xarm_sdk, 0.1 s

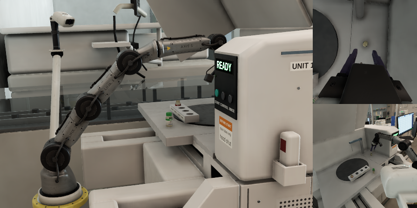R 645 -14 117, 47 -1 -88, -2 -100 0, 47. Camera 100 -1139 377, 19 96 -20, 98 -20 -4
arm.set_servo_cartesian([644.9, -13.7, 116.5, 179.9, -28.2, -1.4])
arm.set_gripper_position(499)

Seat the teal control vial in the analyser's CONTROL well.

arm.set_servo_cartesian([668.9, -15.6, 99.4, 179.9, -29.8, -1.3])
